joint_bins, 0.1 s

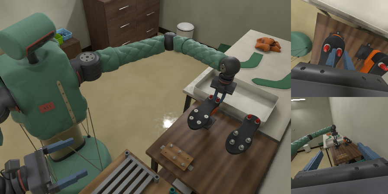R joints 51 35 -17 127 -80 60 -12, 621 -82 407, 17 98 -7, 98 -17 9, 110. L joints 84 83 -71 101 -88 103 122, 652 664 173, 0 0 -100, 97 25 0, 24. Torso joints 497. Camera 969 -133 928, -54 48 -70, 66 75 1

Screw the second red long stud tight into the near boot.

128 128 128 128 128 128 128 255 127 128 129 128 128 128 155 16 128
